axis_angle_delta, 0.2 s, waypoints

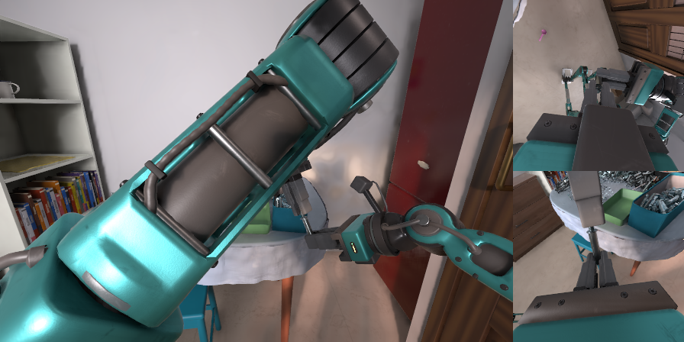R 449 287 128, -8 86 -50, 100 9 0, 10. L 451 328 185, 4 -49 -87, 8 -87 49, 11. Camera 101 71 401, 62 72 -29, 76 -65 0

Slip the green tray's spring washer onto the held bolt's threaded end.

right position: 0.0 0.0 -0.1; rotation: -0.29 0.76 -0.58 0.8; gripper: 0.6
left position: 0.0 -0.2 -0.3; gripper: 0.9
